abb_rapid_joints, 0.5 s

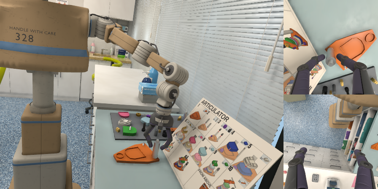R joints 143 28 -98 117 -84 49 89, 285 -196 424, 0 0 -100, 0 100 0, 126, tips 0 -74 146, 0 74 147. L joints 70 35 -63 26 -81 -20 139, 461 464 71, 0 0 -100, -46 -89 0, 30, tips 0 24 145, 0 -23 146. Torso joints 674. Base. Camera 1106 102 509, -88 36 -30, 33 93 15
T_ROB_R: MoveAbsJ [142.8,28.1,-98.3,117.3,-83.8,48.9,88.6], vmax, fine, tool0;
T_ROB_R: g_MoveTo 126.1;
T_ROB_R: Set_thumb [0.0,-74.4,146.1];
T_ROB_R: Set_index [0.0,73.6,146.7];
T_ROB_L: MoveAbsJ [70.0,34.7,-63.0,26.4,-81.0,-20.5,139.1], vmax, fine, tool0;
T_ROB_L: g_MoveTo 30.1;
T_ROB_L: Set_thumb [0.0,23.6,145.5];
T_ROB_L: Set_index [0.0,-23.1,146.2];
Set_torso [673.6];
Set_base [0.0,0.0,0.0];

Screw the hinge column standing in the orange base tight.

T_ROB_L: MoveAbsJ [69.8,34.9,-62.6,26.9,-81.2,-20.8,140.9], vmax, fine, tool0;
T_ROB_L: g_MoveTo 22.1;
T_ROB_L: Set_thumb [0.0,19.6,145.5];
T_ROB_L: Set_index [0.0,-19.1,146.2];
